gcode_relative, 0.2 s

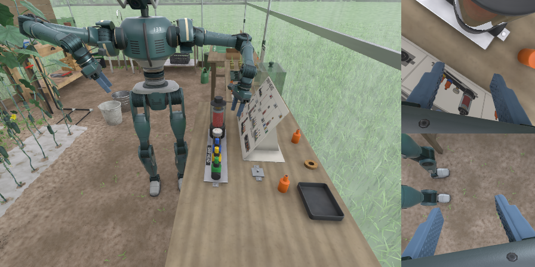R 381 -173 303, -6 43 -90, 99 16 0, 66. L 399 433 139, 4 -23 -97, -99 -17 0, 58. Base. Camera 1322 128 648, -82 10 -56, 13 99 -1

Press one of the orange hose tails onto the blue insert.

T2 G91 G1 X-50.0 Y-20.0 Z-6.7 A5.6 B0.8 C-4.8 S58.4
